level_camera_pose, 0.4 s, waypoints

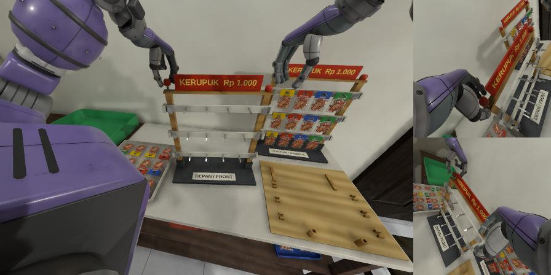R 201 99 356, 0 100 0, -47 0 88, 30, tips 15 24 124, 21 69 125, 3 69 125, -12 70 121. L -130 129 462, 0 100 0, -53 0 -85, 32, tips 15 -23 124, 24 -70 125, 6 -70 126, -10 -40 66. Base. Head 42 38. Camera 1277, 0 62 79, 100 0 0
R550525339500600500453500588030t500500500i500500500m500500500r500500500 L468532366500600500447500415032t500500500i500500500m500500500r500500500 B500500500 E500500

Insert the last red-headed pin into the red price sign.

Rt500499500i500501500r499500501 L468532366500600500447500415019t500495500i500508500m500509500r500500499
